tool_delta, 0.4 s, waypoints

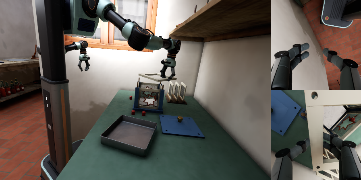R 240 192 997, -6 100 6, -61 -9 78, 24, tips 0 -19 144, 12 22 146, -12 22 146. L -484 233 1370, 0 100 3, -55 2 -84, 32, tips 0 25 145, 12 -24 147, -12 -24 147. Base. Camera 437, 2 28 96, 100 -7 0

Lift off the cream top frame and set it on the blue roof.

R503455496492498552485t500533482i500470487m500470487 L500500500500500500501t500500500i500500500m500500500 B500500500
